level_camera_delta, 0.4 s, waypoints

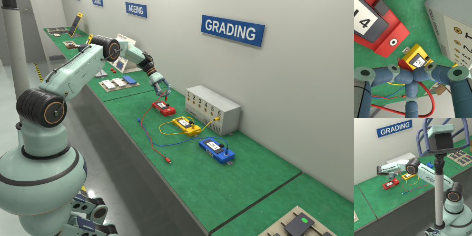R -52 566 1225, 55 74 -40, 59 -68 -44, 2, tips 0 -9 130, 9 2 133, -9 2 133. Base. Camera 686, 1 50 86, 100 -2 0

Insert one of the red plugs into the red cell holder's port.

R515533494495497495499t500502499i491497494m509498495 B500500500
